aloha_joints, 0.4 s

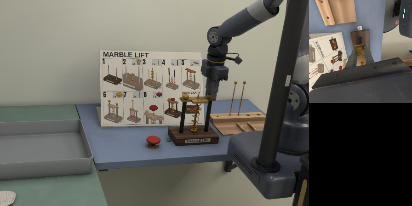R joints -30 19 110 0 51 111, 347 169 182, 1 0 -100, -99 -17 -1, 24. Torso joints 531. Base. Camera -1137 889 805, 87 -30 -38, -29 -95 9
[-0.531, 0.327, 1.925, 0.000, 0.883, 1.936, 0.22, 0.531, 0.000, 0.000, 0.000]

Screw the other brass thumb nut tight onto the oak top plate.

[-0.533, 0.329, 1.923, -0.006, 0.886, 2.578, 0.36, 0.531, 0.000, 0.000, 0.000]
